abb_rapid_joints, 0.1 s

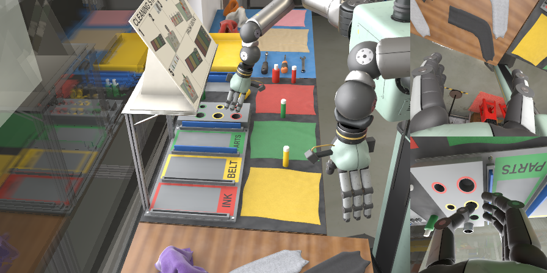R joints 87 81 -104 120 -65 -23 54, 456 -425 107, 29 -9 -95, 32 95 1, 14, tips 0 -16 145, 23 14 146, 0 15 147, -23 14 146. L joints 2 131 8 123 -72 38 -138, 380 411 376, 0 0 -100, 0 -100 0, 126, tips 0 76 145, 23 -74 147, 0 -74 147, -23 -74 147. Torso joints 774. Base. Camera 765 1136 1097, -10 -81 -58, -98 17 -7
T_ROB_R: MoveAbsJ [87.2,81.1,-103.6,120.1,-64.9,-22.7,53.6], vmax, fine, tool0;
T_ROB_R: g_MoveTo 13.7;
T_ROB_R: Set_thumb [0.0,-16.3,144.7];
T_ROB_R: Set_index [23.0,14.4,146.4];
T_ROB_R: Set_middle [0.0,15.1,146.9];
T_ROB_R: Set_ring [-23.0,14.5,146.5];
T_ROB_L: MoveAbsJ [1.8,130.9,8.0,123.4,-71.5,38.4,-137.8], vmax, fine, tool0;
T_ROB_L: g_MoveTo 126.1;
T_ROB_L: Set_thumb [0.0,75.7,144.9];
T_ROB_L: Set_index [23.0,-74.1,146.5];
T_ROB_L: Set_middle [0.0,-74.1,146.5];
T_ROB_L: Set_ring [-23.0,-74.1,146.5];
Set_torso [774.0];
Set_base [0.0,0.0,0.0];

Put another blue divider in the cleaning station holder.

T_ROB_R: MoveAbsJ [86.8,87.4,-102.4,118.1,-63.3,-20.0,45.4], vmax, fine, tool0;
T_ROB_R: g_MoveTo 14.0;
T_ROB_R: Set_thumb [0.0,-16.5,144.6];
T_ROB_R: Set_index [23.0,14.7,146.5];
T_ROB_R: Set_middle [0.0,15.5,147.0];
T_ROB_R: Set_ring [-23.0,14.8,146.6];
T_ROB_L: MoveAbsJ [1.7,130.9,8.0,123.4,-71.5,38.4,-137.7], vmax, fine, tool0;
Set_base [0.2,0.0,0.0];
